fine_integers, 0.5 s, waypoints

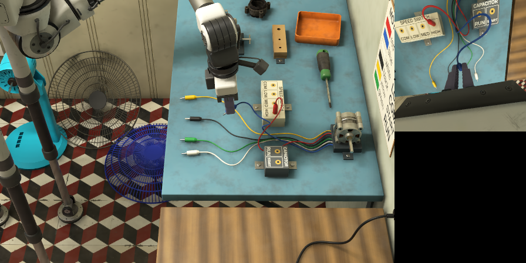R 716 -177 119, 10 1 -99, 3 -100 -1, 10. Camera 684 -1260 1238, -3 67 -74, 100 0 -4
71634,-17748,11927,-31281,-415,-1569,1029

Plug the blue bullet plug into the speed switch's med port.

79918,-11064,11352,-30162,144,-8621,15
